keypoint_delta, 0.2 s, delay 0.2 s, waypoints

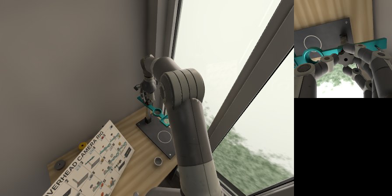R 11 570 641, 0 100 0, -43 0 90, 29, tips 0 -20 174, 30 9 173, 0 32 179, -30 11 174. Base. Camera 831, 0 65 76, 100 0 0

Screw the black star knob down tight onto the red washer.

R494500502466500512534500488t500497502i500512504m500491498r500512503 B500500500
